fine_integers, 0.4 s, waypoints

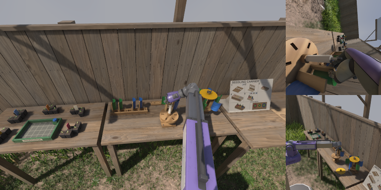R 737 -149 205, 57 15 -81, -25 97 1, 3, tips 15 38 122, 23 56 121, 7 56 122, -8 29 63, -17 31 56. Base. Camera 41 157 875, 77 -12 -63, -15 -99 0
73702,-14896,20497,-3142,24992,1152,316,1467,3769,12157,2338,5566,12139,701,5605,12230,-753,2894,6348,-1716,3073,5618,0,0,0

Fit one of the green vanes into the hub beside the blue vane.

73836,-16242,20596,600,25097,-66,0,1695,5192,11625,2226,4992,11970,598,4920,11954,-776,2922,6240,-1671,3070,5670,9,-16,-1
